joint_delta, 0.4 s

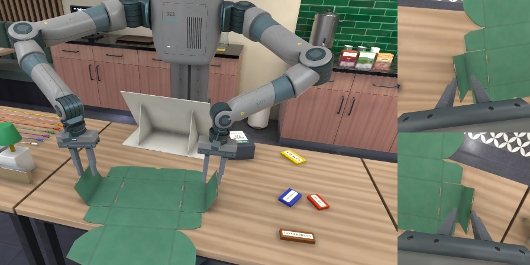R joints 78 47 -111 99 78 -59 52, 561 -291 89, -1 7 -100, 5 -100 -7, 41. L joints 76 36 -110 105 71 -62 77, 535 168 89, 1 -7 -100, 6 -100 7, 42. Torso joints 895. Base. Camera 1336 182 724, -87 -7 -48, -11 99 4

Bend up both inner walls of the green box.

R510494511533502488529499 L517481503518510496526499 T498 B500500500
